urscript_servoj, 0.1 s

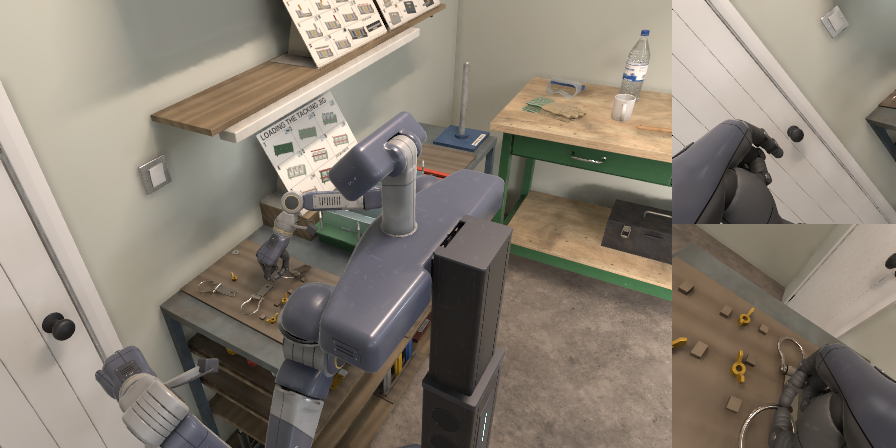R joints 44 72 -85 77 100 -67 -55, 517 -130 50, 0 0 -100, 15 99 0, 0, tips 18 35 107, 19 51 107, 6 44 64, -10 41 57, -22 41 52. L joints 98 55 -23 112 97 -98 -19, 329 429 312, 46 -12 -88, -85 23 -48, 51, tips 15 -2 124, 14 -92 125, 6 -44 74, -10 -40 66, -21 -39 59. Torso joints 577. Base. Camera -347 681 1038, 50 -65 -57, -82 -57 -7
servoj([0.7669, 1.2486, -1.4910, 1.3490, 1.7505, -1.1690, -0.9534]) # right
rq_move(255) # right
set_thumb([0.018, 0.035, 0.107]) # right
set_index([0.019, 0.051, 0.107]) # right
set_middle([0.006, 0.044, 0.064]) # right
set_ring([-0.010, 0.041, 0.057]) # right
set_little([-0.022, 0.041, 0.052]) # right
servoj([1.7085, 0.9610, -0.3945, 1.9466, 1.6877, -1.7125, -0.3234]) # left
rq_move(119) # left
set_thumb([0.015, -0.002, 0.124]) # left
set_index([0.014, -0.092, 0.125]) # left
set_middle([0.006, -0.044, 0.074]) # left
set_ring([-0.010, -0.040, 0.066]) # left
set_little([-0.021, -0.039, 0.059]) # left
set_torso([0.577])
set_base([0.000, 0.000, 0.0000])

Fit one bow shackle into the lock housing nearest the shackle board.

servoj([0.7655, 1.2780, -1.4641, 1.3654, 1.7620, -1.1972, -0.9243]) # right
set_thumb([0.020, 0.050, 0.098]) # right
set_index([0.022, 0.039, 0.098]) # right
set_middle([0.006, 0.045, 0.063]) # right
set_ring([-0.010, 0.042, 0.056]) # right
set_little([-0.021, 0.042, 0.051]) # right
set_thumb([0.015, -0.001, 0.124]) # left
set_base([0.000, 0.000, -0.0001])
